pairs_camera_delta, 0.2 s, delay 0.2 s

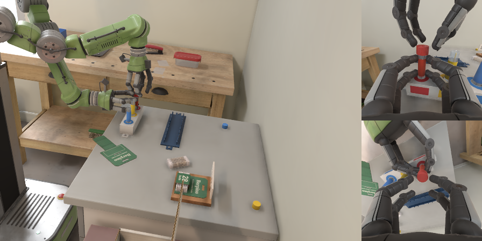R -164 -118 1283, -1 89 45, 48 -39 79, 31, tips 18 -24 146, 18 24 147, -18 23 146, -18 -23 146. L -189 -77 1319, 99 8 8, 3 50 -86, 12, tips 18 14 146, 18 -13 146, -18 -14 146, -18 14 146. Base. Camera 679, 11 -86 -50

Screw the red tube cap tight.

R: position x=+1 y=-8 z=+13 rotation rx=+6.0 ry=-45.8 rz=-26.3 grip=-1 thumb thumb_x=+0 thumb_y=+0 thumb_z=+0 index index_x=+0 index_y=+0 index_z=+0 middle middle_x=+0 middle_y=-1 middle_z=+0 ring ring_x=+0 ring_y=+0 ring_z=+0 | L: position x=+0 y=+0 z=+0 grip=-12 thumb thumb_x=+0 thumb_y=-10 thumb_z=-4 index index_x=+0 index_y=+14 index_z=-6 middle middle_x=+0 middle_y=+15 middle_z=-6 ring ring_x=+0 ring_y=-15 ring_z=-6
